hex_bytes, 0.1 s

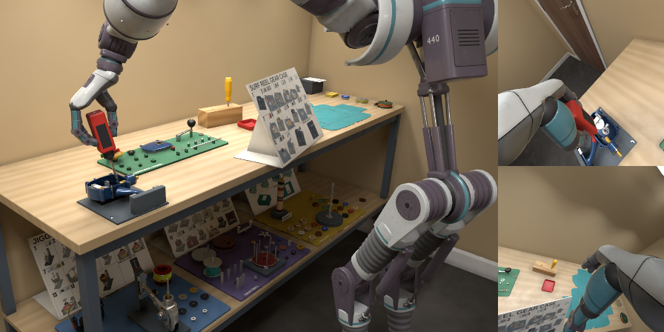R 165 18 1770, 0 100 0, -44 0 90, 119, tips 21 -14 152, 30 130 154, 6 130 155. L -376 389 1173, 23 97 8, 80 -23 56, 36, tips 20 -29 153, 29 -84 154, 5 -86 154. Base. Camera 584, 1 37 93, 100 -3 0

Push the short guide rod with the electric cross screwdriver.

8008008008008008000008008008008008008008008008007CB77A7E37698137E9D2D800800800800800800800800800800800800
